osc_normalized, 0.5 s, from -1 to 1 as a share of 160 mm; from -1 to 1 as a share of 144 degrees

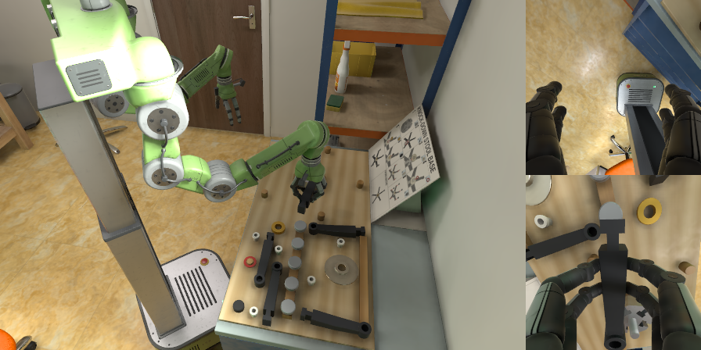R 469 -280 141, 1 -2 -100, -61 79 -2, 24, tips 18 -19 146, 18 21 146, -18 20 146, -18 -19 145. L 427 275 164, 0 0 -100, 0 -100 0, 126, tips 18 74 147, 18 -74 147, -18 -74 147, -18 74 147. Base. Camera -27 -899 991, 33 64 -70, 88 -48 -2

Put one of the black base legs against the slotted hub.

[0.314, 0.793, -0.002, -0.002, 0.000, 0.231, 0.85, 0.000, 0.000, 0.000, 0.000, 0.000, 0.000, 0.000, 0.000, 0.000, 0.000, 0.000, 0.000, 0.001, 0.002, -0.001, 0.000, 0.000, 0.000, -1.00, 0.000, 0.000, 0.000, 0.000, 0.000, 0.000, 0.000, 0.000, 0.000, 0.000, 0.000, 0.000, 0.000, 0.000, 0.000]
